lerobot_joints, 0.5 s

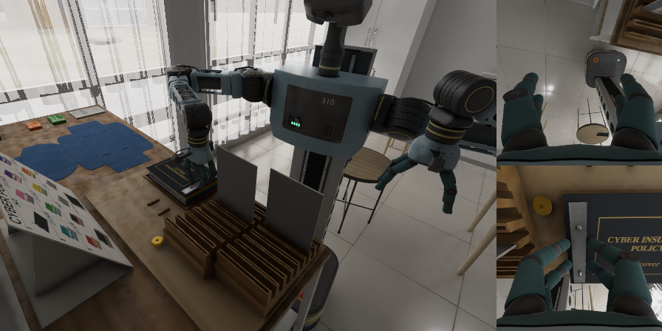R joints 84 76 -89 133 -94 87 -23, 353 -255 76, -1 0 -100, -18 -98 0, 24, tips 18 -20 131, 19 20 131, -19 19 131, -19 -19 131. L joints 127 91 -94 141 -63 111 -36, 273 299 234, 0 0 -100, 0 -100 0, 112, tips 19 66 131, 19 -66 131, -19 -66 131, -19 66 131. Torso joints 633. Base. Camera 854 209 576, -72 -42 -55, -53 85 5
{"right_j1.pos": 83.9, "right_j2.pos": 76.0, "right_j3.pos": -88.9, "right_j4.pos": 132.8, "right_j5.pos": -93.9, "right_j6.pos": 87.5, "right_j7.pos": -22.9, "right_grip.pos": 21, "right_thumb_x.pos": 18.4, "right_thumb_y.pos": -20.2, "right_thumb_z.pos": 130.9, "right_index_x.pos": 18.6, "right_index_y.pos": 19.6, "right_index_z.pos": 130.8, "right_middle_x.pos": -18.6, "right_middle_y.pos": 19.5, "right_middle_z.pos": 130.6, "right_ring_x.pos": -18.6, "right_ring_y.pos": -19.3, "right_ring_z.pos": 130.8, "left_j1.pos": 127.2, "left_j2.pos": 91.4, "left_j3.pos": -93.8, "left_j4.pos": 140.8, "left_j5.pos": -63.4, "left_j6.pos": 111.1, "left_j7.pos": -35.5, "left_grip.pos": 100, "left_thumb_x.pos": 18.6, "left_thumb_y.pos": 66.1, "left_thumb_z.pos": 131.0, "left_index_x.pos": 18.6, "left_index_y.pos": -66.1, "left_index_z.pos": 131.0, "left_middle_x.pos": -18.6, "left_middle_y.pos": -66.1, "left_middle_z.pos": 131.0, "left_ring_x.pos": -18.6, "left_ring_y.pos": 66.1, "left_ring_z.pos": 131.0, "t1.pos": 633.5, "forward.pos": 0.0, "left.pos": 0.0, "turn_left.pos": 0.0}

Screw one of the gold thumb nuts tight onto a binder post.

{"right_j1.pos": 85.2, "right_j2.pos": 75.9, "right_j3.pos": -87.6, "right_j4.pos": 132.8, "right_j5.pos": -91.9, "right_j6.pos": 89.1, "right_j7.pos": -23.5, "right_grip.pos": 24, "right_thumb_x.pos": 18.4, "right_thumb_y.pos": -21.3, "right_thumb_z.pos": 131.0, "right_index_x.pos": 18.6, "right_index_y.pos": 21.9, "right_index_z.pos": 131.0, "right_middle_x.pos": -18.6, "right_middle_y.pos": 21.6, "right_middle_z.pos": 130.8, "right_ring_x.pos": -18.6, "right_ring_y.pos": -21.3, "right_ring_z.pos": 131.1, "left_j1.pos": 127.2, "left_j2.pos": 91.4, "left_j3.pos": -93.8, "left_j4.pos": 140.8, "left_j5.pos": -63.4, "left_j6.pos": 111.1, "left_j7.pos": -35.5, "left_grip.pos": 100, "left_thumb_x.pos": 18.6, "left_thumb_y.pos": 66.1, "left_thumb_z.pos": 131.0, "left_index_x.pos": 18.6, "left_index_y.pos": -66.1, "left_index_z.pos": 131.0, "left_middle_x.pos": -18.6, "left_middle_y.pos": -66.1, "left_middle_z.pos": 131.0, "left_ring_x.pos": -18.6, "left_ring_y.pos": 66.1, "left_ring_z.pos": 131.0, "t1.pos": 633.5, "forward.pos": 0.1, "left.pos": 0.1, "turn_left.pos": 0.0}
